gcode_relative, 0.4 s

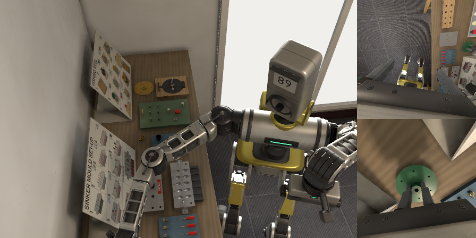R 540 -456 855, 0 0 -100, -98 19 0, 23. L 447 40 1303, 0 0 -100, 0 -100 0, 110. Base. Camera 928 -156 2166, -63 -17 -76, -22 97 -3

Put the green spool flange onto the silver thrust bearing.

T1 G91 G1 X-31.2 Y27.2 Z52.3 A-0.1 B0.0 C12.8 S0.0
